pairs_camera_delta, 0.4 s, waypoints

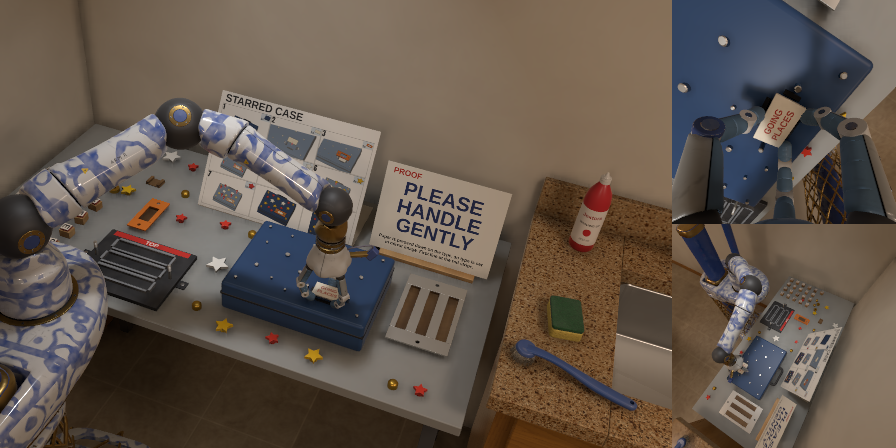R -21 148 1591, -6 72 69, -37 63 -69, 46, tips 0 -33 147, 25 15 146, -26 17 147. Base. Camera 1215, 9 -77 -63

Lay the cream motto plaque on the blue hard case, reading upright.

position x=+0 y=+0 z=+0 grip=+3 thumb thumb_x=+0 thumb_y=-2 thumb_z=+0 index index_x=+1 index_y=+0 index_z=+0 middle middle_x=-1 middle_y=+0 middle_z=+0 | base forward=+0 left=+0 turn_left=+0.0
